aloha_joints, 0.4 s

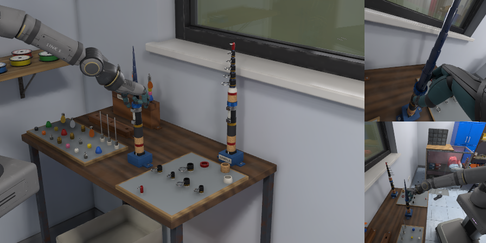R joints -34 46 -56 105 67 13 17, 587 -136 197, 43 18 -89, 37 -93 -2, 24, tips 13 14 104, 12 65 106, 5 37 62. Torso joints 564. Base. Camera -677 -905 748, 83 41 -38, 43 -90 -2
[-0.594, 0.804, -0.986, 1.824, 1.162, 0.223, 0.304, 0.30, 0.013, 0.014, 0.104, 0.012, 0.065, 0.106, 0.005, 0.037, 0.062, 0.564, 0.000, 0.000, 0.000]

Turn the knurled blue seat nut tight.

[0.041, 0.584, -0.410, 1.771, 1.524, 0.374, -0.856, 0.31, 0.013, 0.014, 0.105, 0.012, 0.064, 0.106, 0.005, 0.037, 0.061, 0.563, 0.000, 0.000, 0.000]
